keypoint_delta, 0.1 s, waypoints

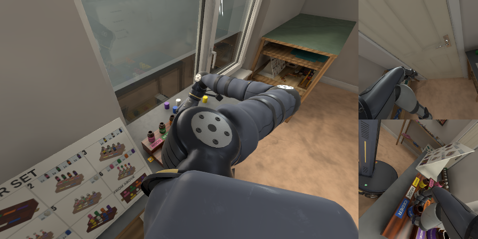R 40 554 492, 0 100 0, -69 0 -72, 26, tips 15 26 124, 24 67 125, 6 67 125, -10 43 56, -22 41 51. L -452 149 -305, 0 100 0, 97 0 -22, 96, tips 15 12 123, 21 -106 124, 4 -106 125, -13 -107 122, -28 -104 102. Base. Head -77 46. Camera 624, 0 72 69, 100 0 0

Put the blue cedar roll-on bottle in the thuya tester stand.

R490462500508501508492501492t500493500i500507500m500507500r500498504l500500503 L500500500 E500500
